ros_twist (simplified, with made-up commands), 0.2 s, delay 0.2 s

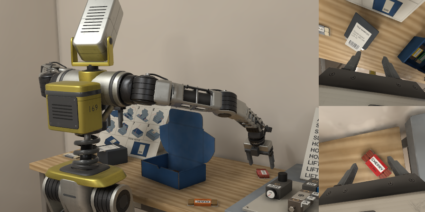R 605 -449 45, 40 -3 -91, -8 -100 0, 87. L 401 193 203, 0 0 -100, -4 -100 0, 62. Base. Camera -1141 -1015 617, 84 52 -17, 52 -85 -2

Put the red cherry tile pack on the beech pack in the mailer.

right_twist: {linear: {x: 0.010, y: -0.001, z: -0.031}, angular: {x: 0.00, y: 0.00, z: 0.00}}
right_gripper: {position: 0.087}
left_twist: {linear: {x: 0.000, y: 0.000, z: 0.000}, angular: {x: 0.00, y: 0.00, z: 0.00}}
left_gripper: {position: 0.062}
cmd_vel: {linear: {x: 0.000, y: 0.000}, angular: {z: 0.00}}
